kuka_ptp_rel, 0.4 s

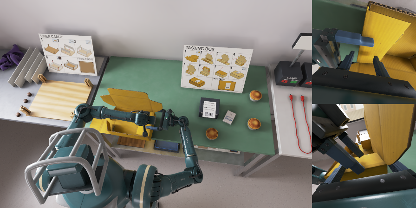R joints 24 38 -24 88 -57 70 -79, 469 -126 89, 5 99 -13, 100 -5 -1, 110. L joints 89 -5 -93 86 64 -86 91, 457 -123 100, 42 -2 -91, 4 100 -1, 56. Torso joints 356. Base. Camera -50 -359 1220, 48 16 -86, 17 -98 -9

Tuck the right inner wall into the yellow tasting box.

R: PTP_REL {A1 0.86, A2 5.02, A3 1.47, A4 1.53, A5 0.80, A6 2.46, A7 2.38}
R: GRIP(109.8)
L: PTP_REL {A1 -2.14, A2 -0.19, A3 -1.69, A4 -0.41, A5 -2.09, A6 1.48, A7 0.69}
